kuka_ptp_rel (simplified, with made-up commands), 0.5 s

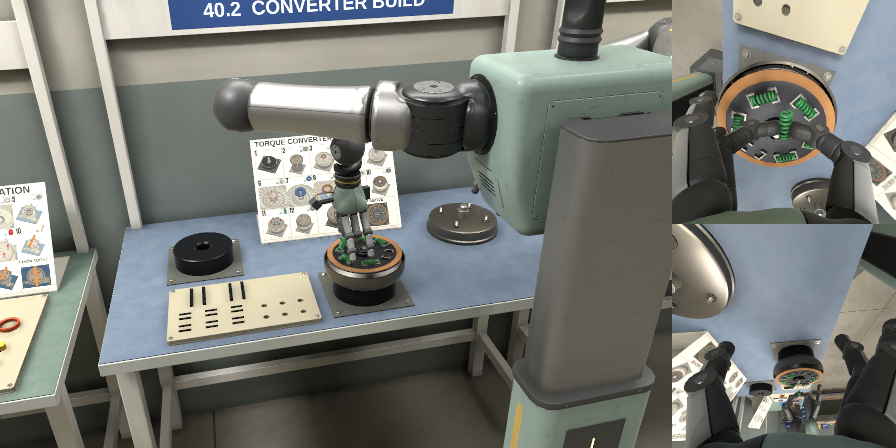R joints 99 40 -112 121 -53 3 -10, 432 -72 181, -2 34 -94, -100 0 2, 119, tips 0 -69 145, 23 103 129, 0 67 147, -23 103 129. L joints 93 63 -110 125 -75 -10 -20, 397 302 134, 0 1 -100, 99 16 0, 7, tips 0 14 129, 23 -80 145, 0 -11 130, -23 -79 145. Torso joints 844. Base. Camera -803 591 827, 86 -19 -47, -22 -97 -2

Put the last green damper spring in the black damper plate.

R: PTP_REL {A1 -0.05, A2 -0.11, A3 -0.38, A4 -0.11, A5 0.35, A6 -0.18, A7 -0.12}
R: GRIP(118.5)
L: PTP_REL {A1 2.15, A2 -7.34, A3 -4.11, A4 4.24, A5 2.03, A6 -2.13, A7 31.98}
L: GRIP(0.0)
SET_torso({t1 2.2})
